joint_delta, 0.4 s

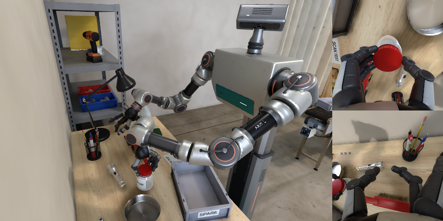R joints 15 26 -4 106 -147 69 -82, 643 -265 188, 73 20 -66, 14 -98 -15, 26, tips 0 -27 144, 23 102 130, 0 16 145, -23 102 130. L joints 56 4 -60 62 -132 95 64, 580 -16 103, 0 -1 -100, 96 29 0, 61, tips 0 40 145, 23 -30 145, 0 -38 146, -23 -33 146. Torso joints 885. Base. Camera 811 666 757, -39 -81 -43, -90 43 3

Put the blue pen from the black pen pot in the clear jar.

R631503487390437627573499t500504501i500501499m500502500r500501499 L473486544497446516957485t500475495i500506500m500515499r500511498 T499 B500500500
